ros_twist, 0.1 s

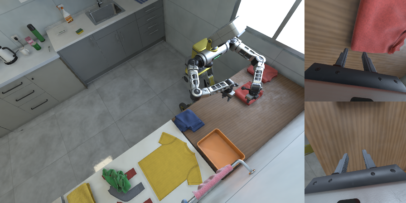R 397 -104 114, 14 6 -99, 99 9 14, 43. L 528 69 81, 12 15 -98, -1 99 15, 43. Base. Camera 710 -912 1345, -49 17 -86, 54 83 -14

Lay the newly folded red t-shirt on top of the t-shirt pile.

right_twist: {linear: {x: -0.025, y: 0.051, z: -0.009}, angular: {x: -0.06, y: -0.12, z: 0.66}}
right_gripper: {position: 0.043}
left_twist: {linear: {x: 0.000, y: 0.000, z: 0.000}, angular: {x: 0.00, y: 0.00, z: 0.00}}
left_gripper: {position: 0.043}
cmd_vel: {linear: {x: 0.000, y: 0.000}, angular: {z: 0.00}}
